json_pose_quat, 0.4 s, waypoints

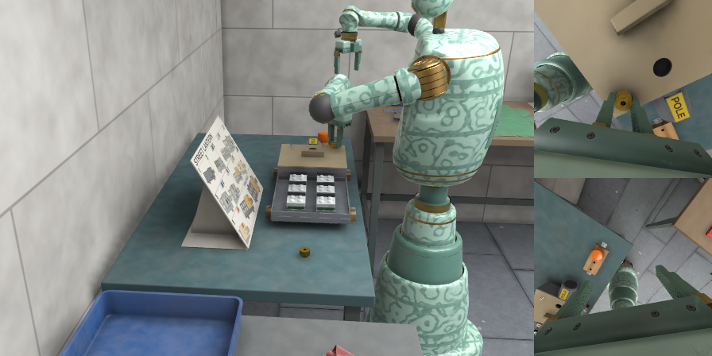R 420 -398 309, 1 0 -100, -50 -87 -1, 110. L 367 -11 117, 0 0 -100, 89 -46 0, 27. Base. Camera -67 1894 792, 32 -87 -39, -94 -35 0
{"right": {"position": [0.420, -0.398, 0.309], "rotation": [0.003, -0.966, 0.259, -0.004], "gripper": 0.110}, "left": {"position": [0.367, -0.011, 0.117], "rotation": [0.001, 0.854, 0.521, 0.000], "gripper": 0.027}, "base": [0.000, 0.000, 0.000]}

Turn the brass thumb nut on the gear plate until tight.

{"right": {"position": [0.419, -0.398, 0.309]}, "left": {"position": [0.366, -0.011, 0.118], "rotation": [0.003, 0.853, 0.521, 0.003], "gripper": 0.043}}
